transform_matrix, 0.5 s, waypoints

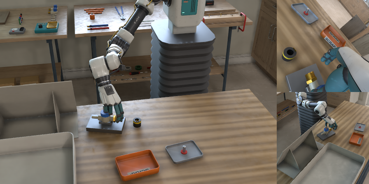R 538 -460 80, 0 0 -100, 94 35 0, 72, tips 16 3 125, 23 90 125, 6 90 125, -10 41 66, -21 40 59. Base. Camera 1708 -554 945, -83 14 -54, 17 99 0
matrix: -0.346 0.938 0.004 0.538 0.938 0.346 -0.002 -0.460 -0.004 0.003 -1.000 0.080; gripper: 0.072; thumb: 0.016 0.003 0.125; index: 0.023 0.090 0.125; middle: 0.006 0.090 0.125; ring: -0.010 0.041 0.066; little: -0.021 0.040 0.059
base: 0.000 0.000 0.000

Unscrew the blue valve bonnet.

matrix: -0.318 0.948 0.006 0.537 0.948 0.318 -0.003 -0.485 -0.005 0.004 -1.000 0.081; gripper: 0.069; thumb: 0.013 0.005 0.124; index: 0.024 0.090 0.125; middle: 0.006 0.090 0.126; ring: -0.010 0.040 0.066; little: -0.021 0.039 0.060
